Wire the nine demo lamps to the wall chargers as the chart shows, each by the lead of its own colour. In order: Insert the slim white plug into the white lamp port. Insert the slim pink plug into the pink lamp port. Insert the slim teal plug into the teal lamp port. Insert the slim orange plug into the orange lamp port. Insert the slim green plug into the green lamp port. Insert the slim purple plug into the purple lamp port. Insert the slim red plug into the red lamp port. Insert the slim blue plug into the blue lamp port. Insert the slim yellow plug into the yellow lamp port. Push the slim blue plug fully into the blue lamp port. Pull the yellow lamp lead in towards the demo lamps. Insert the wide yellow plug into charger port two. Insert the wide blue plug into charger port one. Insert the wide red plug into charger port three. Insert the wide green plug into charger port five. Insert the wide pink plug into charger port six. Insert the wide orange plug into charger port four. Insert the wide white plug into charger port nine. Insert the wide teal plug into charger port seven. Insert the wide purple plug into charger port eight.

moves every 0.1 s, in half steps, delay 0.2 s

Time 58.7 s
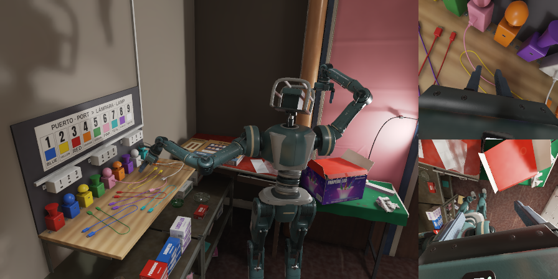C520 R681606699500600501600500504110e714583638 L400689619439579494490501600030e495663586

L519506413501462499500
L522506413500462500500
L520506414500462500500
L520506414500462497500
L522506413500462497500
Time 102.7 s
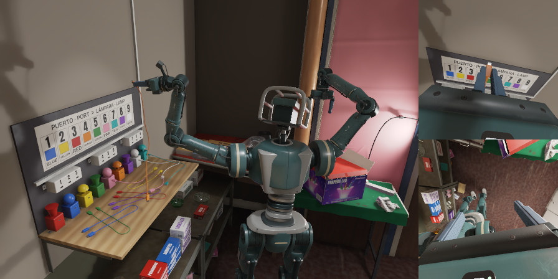C520 R655606637500600501600500504110e688583577 L416554565405507531531500595012e457619575

L500504480e503494503
L500520497e496514507
L501536507
L501538510
L501530507500500500500e482546467
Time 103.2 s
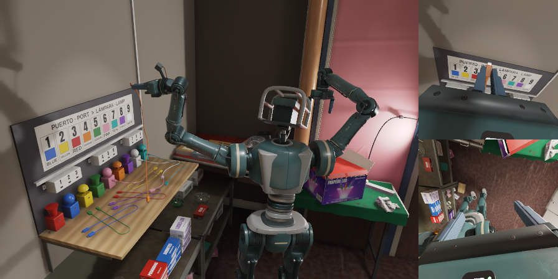C520 R655606637500600501600500504110e688583577 L417556558405507531531500595012e458617577

L501524504e484542457
L501524504e489536469
L501520507e493528481
L501518507e495524486
L500518506e496520487
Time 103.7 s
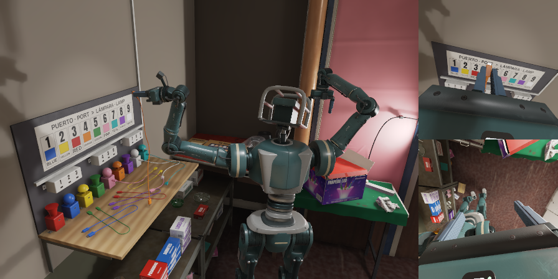C520 R655606636500600501600500504110e688582577 L417564560405507530530500595012e454629570

L500518503
L501518504
L501518504
L500512503
hold
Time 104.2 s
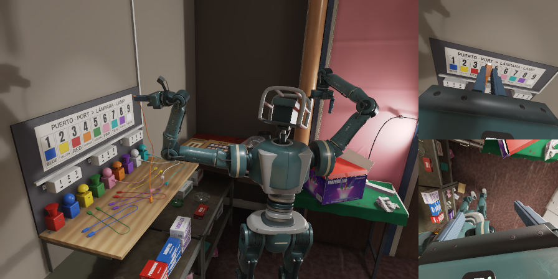C520 R655606637500600501600500504110e688583577 L417569561405507531531500595012e453635567

L500500500
hold
hold
hold
hold
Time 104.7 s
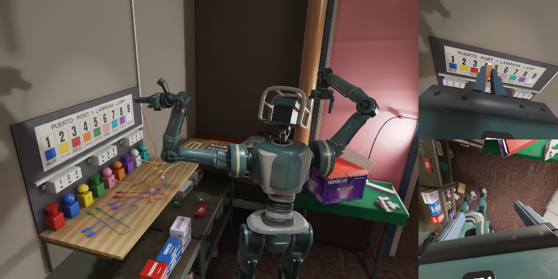C520 R655606637500600501600500504110e688583577 L417571562405507531531500595012e452637567

hold
L502524523
L508550545
L510568562499500499500e499580456
L511578570499502496500
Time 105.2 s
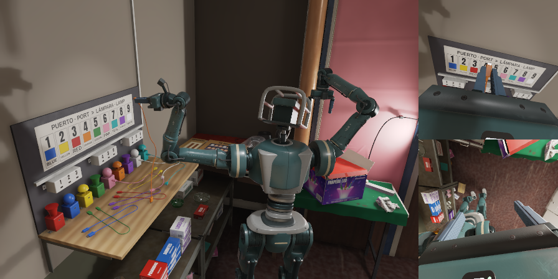C520 R655606637500600501600500504110e688583577 L418573563405507531531500595012e452639566

L513582574499502493500
L514586575497502491500
L513586577496500487500
L511586578496500484500
L511586578493502481500e507516490
